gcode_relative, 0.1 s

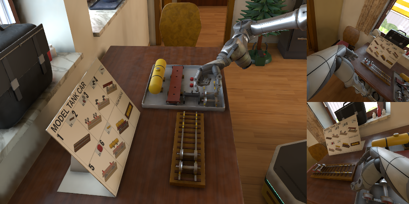R 671 -127 98, 31 75 -58, 92 -39 -2, 43, tips 12 10 134, 17 91 136, 7 47 80, -11 43 71. L 532 350 291, 31 -76 -57, -88 -45 12, 104, tips 9 10 133, 25 -112 135, 6 -113 135, -11 -113 131. Base. Camera 1066 740 707, -15 -80 -58, -97 22 -5

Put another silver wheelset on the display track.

T1 G91 G1 X-12.4 Y-18.0 Z-0.3 A-0.6 B-0.1 C0.2 S43.1
T2 G91 G1 X-0.1 Y-0.3 Z0.1
